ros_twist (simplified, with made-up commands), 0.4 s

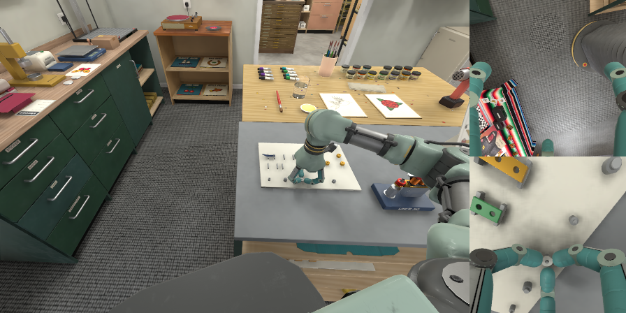R 440 -381 15, 0 0 -100, -94 35 0, 14, tips 0 -16 133, 13 7 133, -13 7 132. L 336 443 397, 0 0 -100, 0 -100 0, 142, tips 0 82 147, 71 -41 147, -71 -41 147. Base. Head -18 45. Camera 102 -25 566, 67 -22 -71, -31 -95 0

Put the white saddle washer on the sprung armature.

right_twist: {linear: {x: 0.000, y: 0.001, z: -0.001}, angular: {x: 0.00, y: 0.00, z: 0.00}}
right_gripper: {position: 0.000}
right_thumb: {thumb_x: 0.000, thumb_y: 0.004, thumb_z: 0.000}
right_index: {index_x: -0.005, index_y: -0.002, index_z: -0.003}
right_middle: {middle_x: 0.009, middle_y: -0.004, middle_z: 0.000}
left_twist: {linear: {x: 0.000, y: 0.000, z: 0.000}, angular: {x: 0.00, y: 0.00, z: 0.00}}
left_gripper: {position: 0.142}
left_thumb: {thumb_x: 0.000, thumb_y: 0.000, thumb_z: 0.000}
left_index: {index_x: 0.000, index_y: 0.000, index_z: 0.000}
left_middle: {middle_x: 0.000, middle_y: 0.000, middle_z: 0.000}
cmd_vel: {linear: {x: 0.000, y: 0.000}, angular: {z: 0.000}}
head: {pan: 0.00, tilt: 0.00}
